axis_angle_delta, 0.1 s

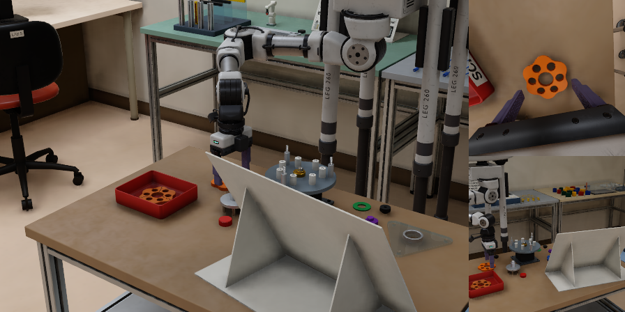R 642 -168 814, 0 1 -100, -99 14 0, 94. Base. Camera 2000 778 1591, -75 -52 -40, -56 83 -1

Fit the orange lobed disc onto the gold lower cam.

position: 0.0 0.0 -0.3; rotation: 0.87 -0.15 -0.46 0.2
base: 0.0 0.0 0.0
